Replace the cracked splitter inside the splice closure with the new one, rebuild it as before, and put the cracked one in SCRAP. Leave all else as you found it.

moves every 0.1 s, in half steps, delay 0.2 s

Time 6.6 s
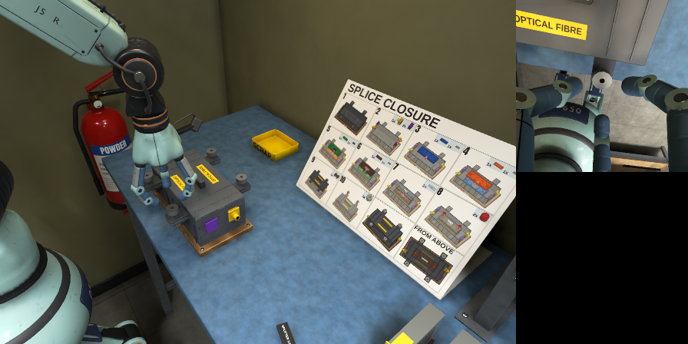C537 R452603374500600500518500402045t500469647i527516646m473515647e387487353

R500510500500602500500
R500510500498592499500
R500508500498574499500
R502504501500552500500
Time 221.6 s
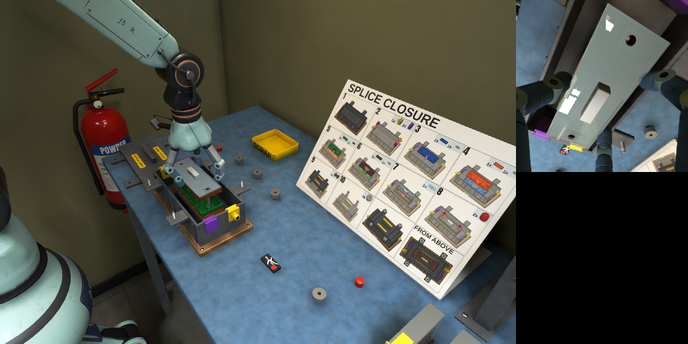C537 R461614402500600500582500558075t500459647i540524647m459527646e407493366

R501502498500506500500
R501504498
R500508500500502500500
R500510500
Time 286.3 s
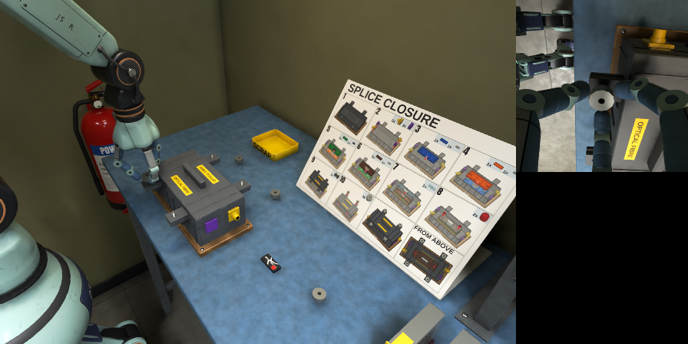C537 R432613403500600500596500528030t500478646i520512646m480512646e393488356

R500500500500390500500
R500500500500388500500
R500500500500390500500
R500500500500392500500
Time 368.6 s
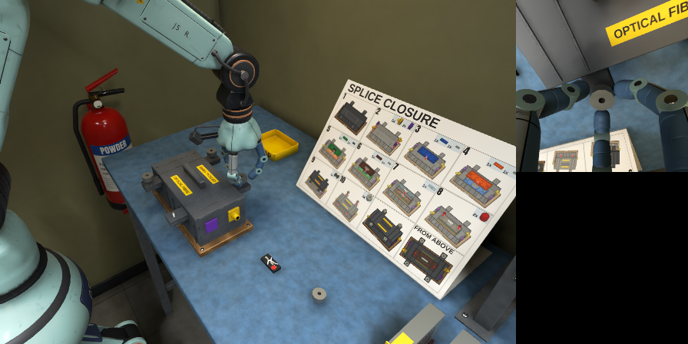C537 R487613399500600500518500598030t500477646i520511646m480511646e422500369

R500500500500390500500
R500500500500390500500
R500500500500392500500
R500500500502392501500
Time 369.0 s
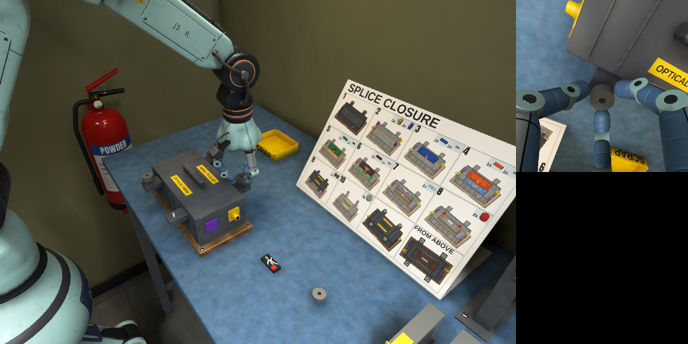C537 R487613399500600500446500584030t500477646i520511646m480511646e422500369

R500500500502388501500
R500500500501398498500
R500500500501436498500
hold
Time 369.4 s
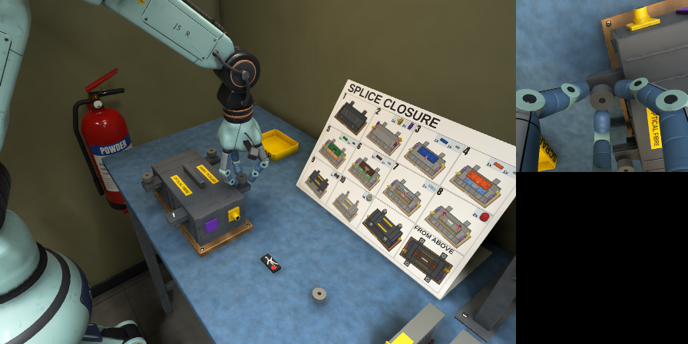C537 R487613399499600500400499507030t500477646i520511646m480511646e423500369

hold
R500500500500500500500
hold
Rt500504500i496498500m504498500
R500502500
R500504500t500504500i496498500m504498500
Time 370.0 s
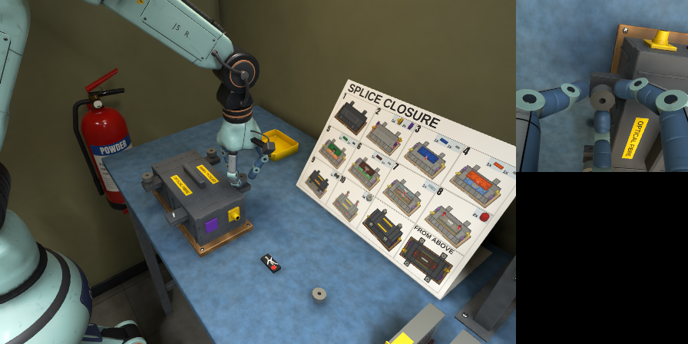C537 R487613399500600500402500478030t500477646i520511646m480511646e422500369

Rt500504500i500501500m504497500
R500502500500508500500t500501500i498499499m501499499
R500502500500546500500t500505498i491495496m508496496
R498502499500588500500t500510495i485491492m513492492
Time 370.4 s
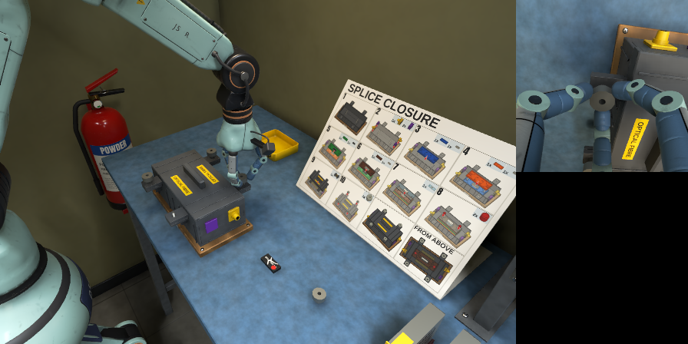C537 R487613399500600500402500478022t500481647i517510647m484510647e423500369

R500502500499608502500t500509496i487493494m512492494
R500500500499610502500t500510495i486493493m512491493
R500500500498610499500t500512494i485492492m514490492
R500500500498610499500t500513494i483491491m515489491
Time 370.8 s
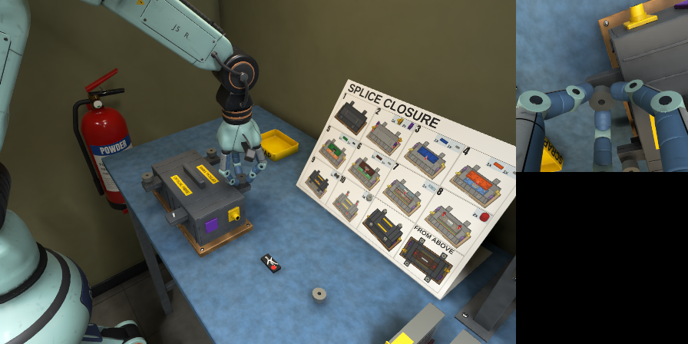C537 R487614399500600500403500523020t500482646i516509646m485510646e423500370

R500500500500610500500
R500500500500612500500
R500500500500610500500
R500500500500612500500
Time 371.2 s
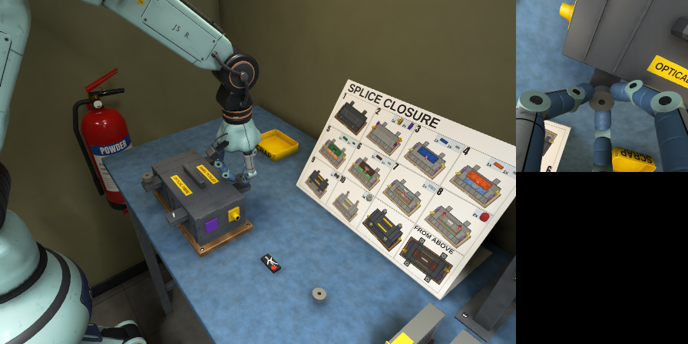C537 R487614399500600500461500592019t500482646i515509646m486510646e423500370

R500500500500610500500
R500500500500610500500
R500500500500610500500
R500500500500612500500
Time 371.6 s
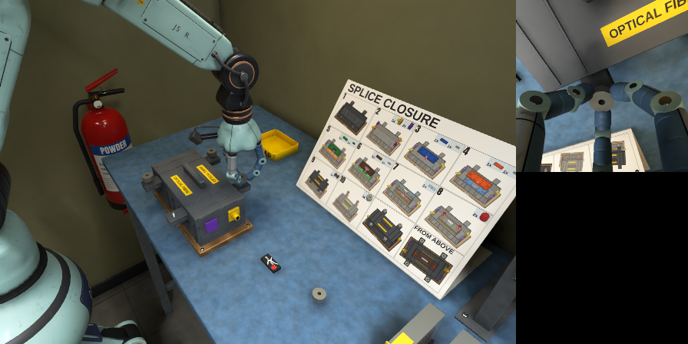C537 R487614399500600500543500590019t500482646i515509646m486510646e423500370

R500500500500612500500
R500500500500610500500t500513493i484491491m514488491
R500500500500608500500
R500500500500612500500
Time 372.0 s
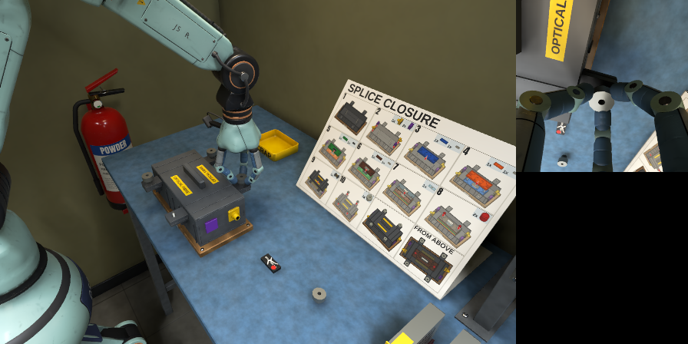C537 R487614399500600500596500527019t500482646i515509646m486509646e423500370

R498500499500610500500
R498500499500610500500
R500500500500610500500
R500500500500610500500
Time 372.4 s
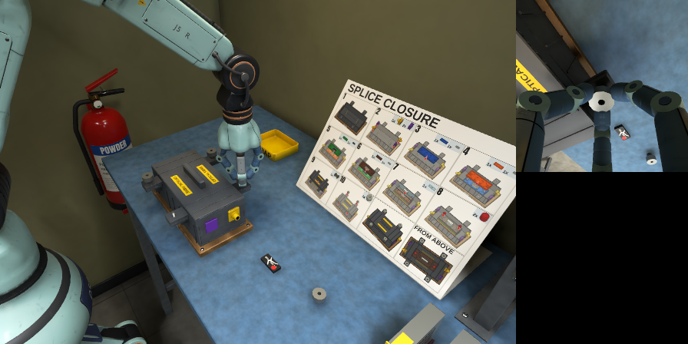C537 R487614399500600500590500457019t500482646i515509646m485509646e423500370

R499500502500612500500
R499500502500612500500
R500500500500612500500
R500500500500610500500
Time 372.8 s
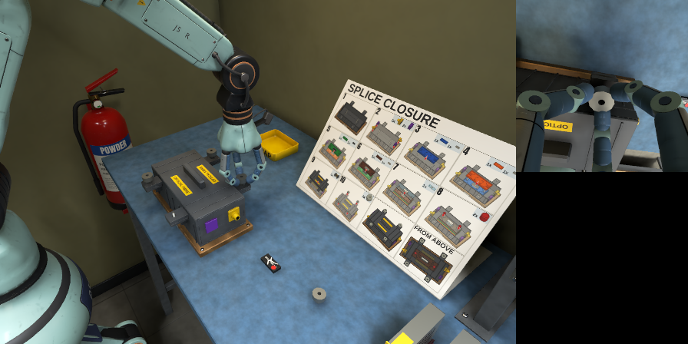C537 R487614399500600500518500402019t500482646i515509646m485509646e423500370

R500500500500610500500
R500500500499604502500
R500500500499562502500
R500500500498520499500
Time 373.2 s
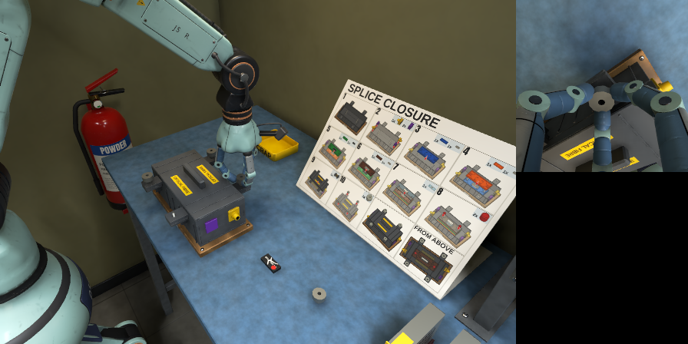C537 R487614399500600500447500415019t500482646i515509646m485509646e423500369

Rt500509496i490493495m509491495
R500500500500500500500
Rt500507497i492495496m507493496
R502498501t500503499i497498499m503498499
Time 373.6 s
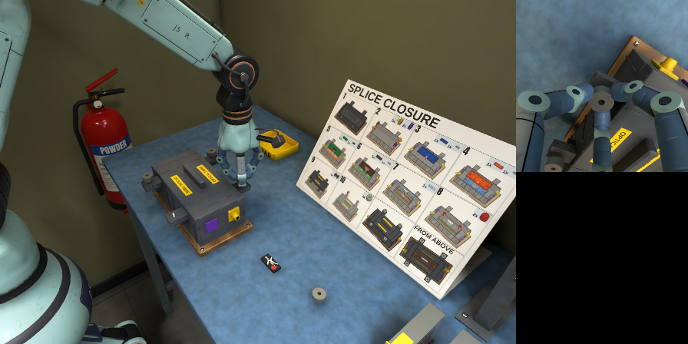C537 R487614399500600500419500442019t500482646i515509646m485509646e423500370

R502494501500492500500t500499500i501501500m499501500
R500494500500452500500t500497500i502502500m498501500
R500496500500410500500
R500500500502392501500
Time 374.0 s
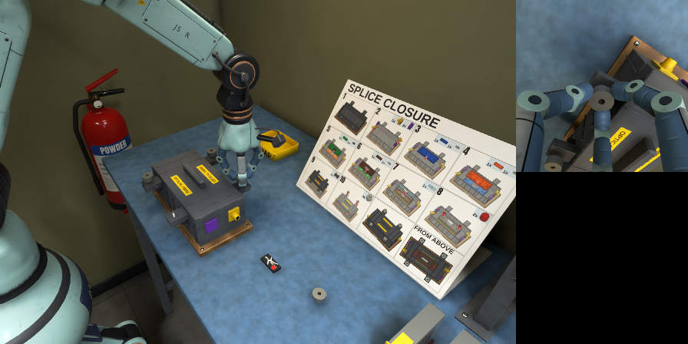C537 R487613399500600500420500440022t500481646i517510647m484510647e423500370

R500502500502388501500
R500500500501388498500
R500500500501388498500i501500500m499501500
R500500500500386500500
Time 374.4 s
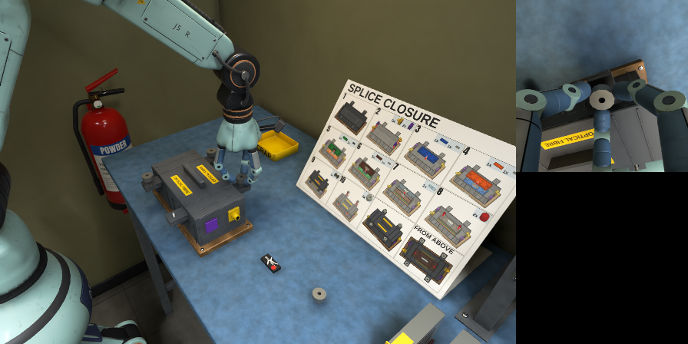C537 R487613399499600500484500401026t500479646i518511646m482510646e423500369

R500500500500388500500t500499500i502500500m498501500
R500500500502390501500
R500500500502388501500i501501500
R500500500500386500500
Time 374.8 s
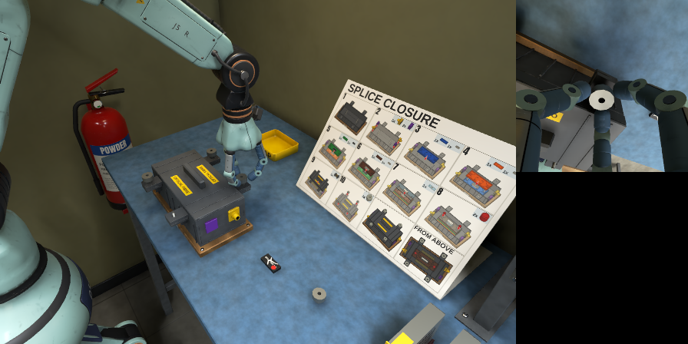C537 R487613399500600500564500423027t500478646i519511646m481511646e422500369

R500500500500384500500t500499500
R500500500500386500500
R500500500500386500500
R500500500500386500500
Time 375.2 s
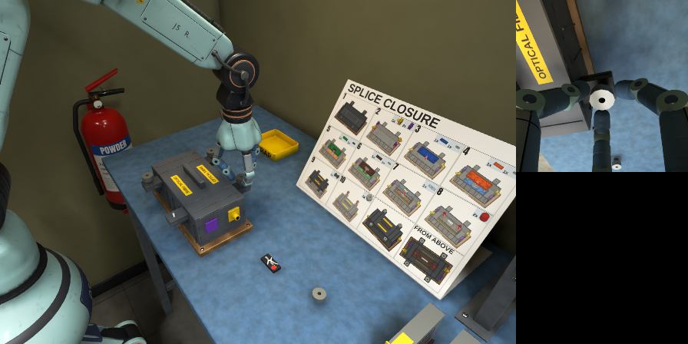C537 R487613399500600500600500499029t500477646i520512646m480511646e422500369

R500500500502388501500
R500500500502388501500
R500500500500388500500
R500500500500386500500
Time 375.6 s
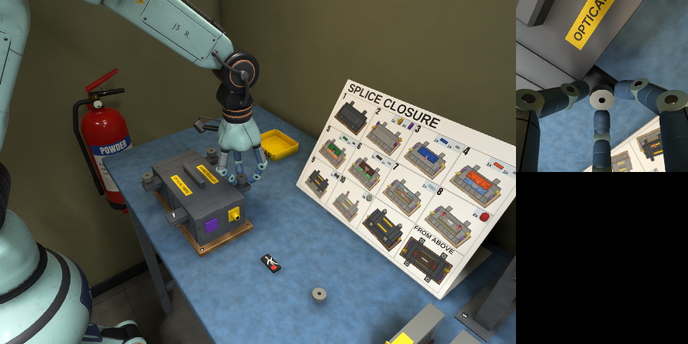C537 R487613399500600500566500575030t500477646i520512646m480511646e423500369

R500500500500386500500
R500500500501388498500
R500500500501386498500
R500500500500386500500
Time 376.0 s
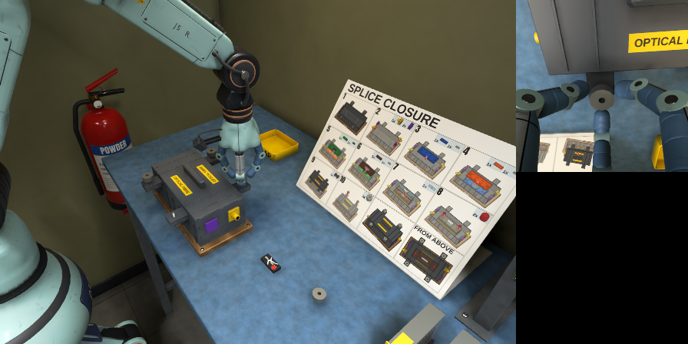C537 R487613399500600500487500599030t500477646i520512646m480511646e423500369

R500500500500388500500
R500502500500386500500
R500504500500396500500
R500502500500432500500
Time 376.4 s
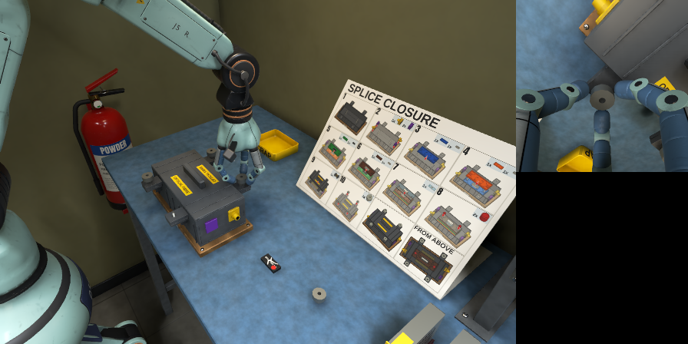C537 R487613399500600500416500554030t500477646i520512646m480511646e422500369

hold
hold
R500500500500500500500
hold
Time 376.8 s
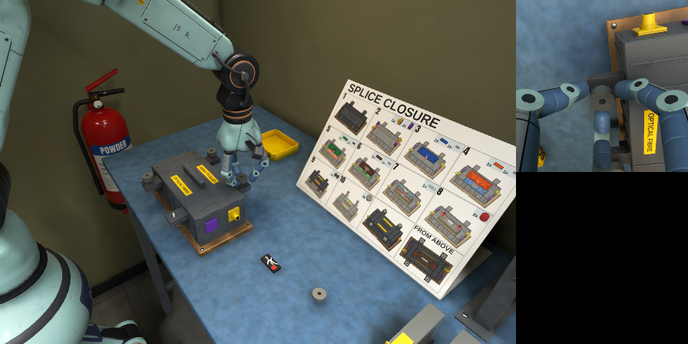C537 R487613399500600500400500507030t500477646i519512646m480511646e423500370

Rt500504500i497498500m504498500
hold
Rt500504500i497498500m504498500
Rt500504500i496498500m504498500
Rt500504500i501500500m499500500
Rt500502499i496497498m505497498
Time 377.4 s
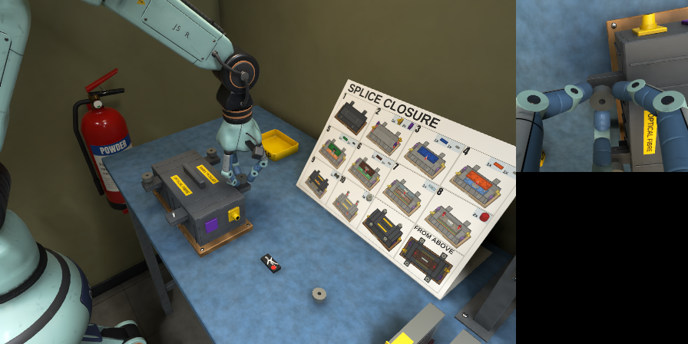C537 R487613399500600500400500506022t500481647i517510647m483510647e423500370

Rt500507496i489493494m512493494
Rt500512494i483490491m518490490
R500500500500508500500t500512494i483490491m518490490
R500500500500544500500t500512494i483491491m517490490
R500500500500584500500
R500500500500602500500i483492491
R500500500500604500500
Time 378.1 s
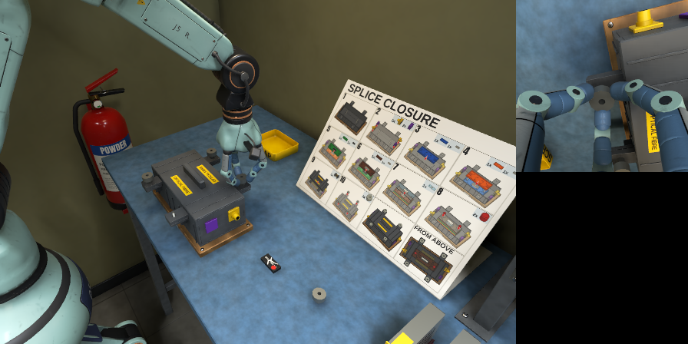C537 R487614399500600500402500520019t500483646i516508646m485509646e423500370

R500500500500606500500
R500500500500604500500
R500500500499604502500
R500500500499606502500
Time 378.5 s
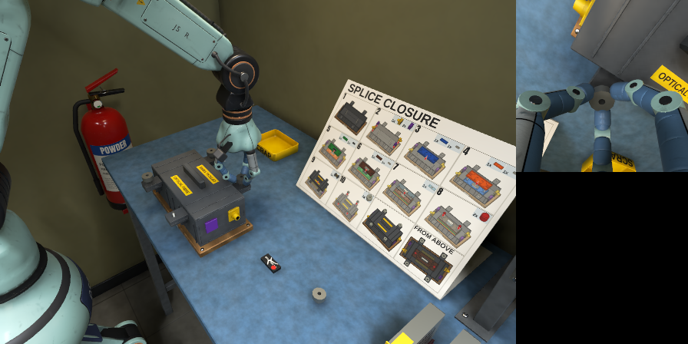C537 R487614399500600500446500584019t500483646i516509646m485509646e423500369

R500500500500606500500
R500500500500604500500
R500500500500604500500
R500500500500604500500
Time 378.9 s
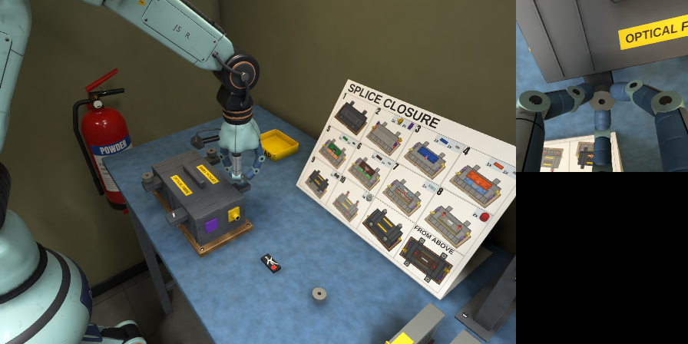C537 R487614399500600500522500597019t500483646i516509646m485509646e423500370

R500500500499604502500i483493491m515489490
R500500500499604502500
R500500500498604499500
R500500500498606499500
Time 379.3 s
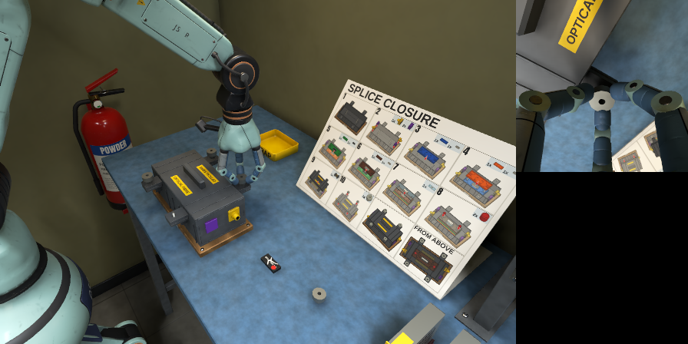C537 R487614399500600500580500560019t500483646i516509646m485509646e423500370

R500500500500606500500
R500500500500604500500
R500500500500606500500m513487491
R499500502500600500500i481496491m512485491
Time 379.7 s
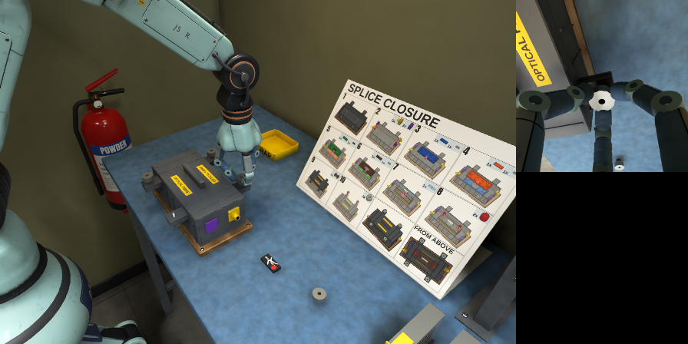C537 R487614399500600500597500476019t500483646i516508646m486510646e423500370

R500500500500490500500
R502500501500448500500i479499491m509481491
R500500500
hold
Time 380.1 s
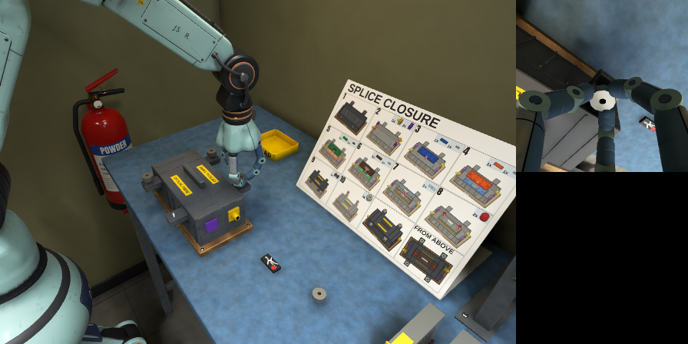C537 R487614399500600500577500437019t500483646i517507646m488512645e423500370

Ri484495492m512484491
Rt500511495i486495493m511487492
Rt500505498i494498497m505494497
Rt500499500i501500500m499500500
Rt500497500i502501500m497501500
Rt500495500i503502500m496502500
Ri502502500
Rt500498500
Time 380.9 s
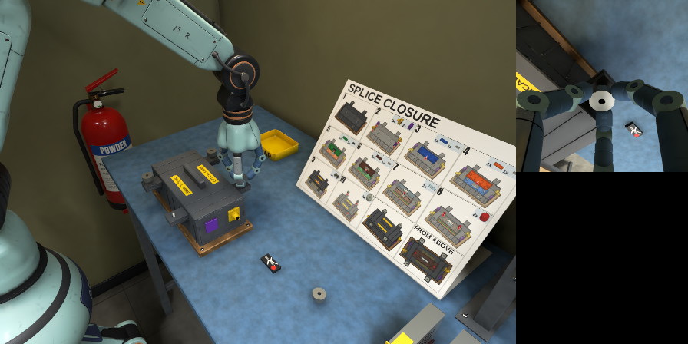C537 R487614399500600500582500443023t500480646i517509646m485512646e423500370

Rt500499500i502501500m498500500
R500498500t500499500i502501500m497500500
R500490500m497500501
R500480500i502501501
R500474500t500499501
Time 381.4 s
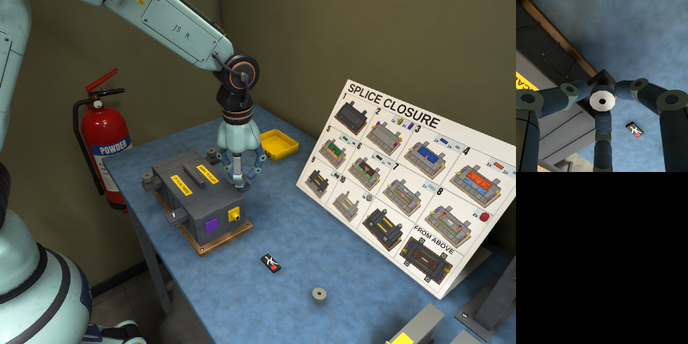C537 R487614398500600500582500443031t500476646i520512646m480513646e423500370

R502472501
R500482500
hold
R500498500
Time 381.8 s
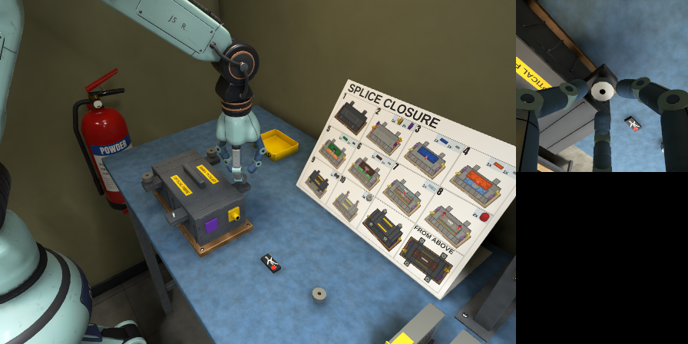C537 R487608399500600500582500443034t500475647i521512647m478513647e420499368

hold
Rt500499500i501500500m499500500
R508492488500486500500
R517482473500468500500
R532482447500450500500
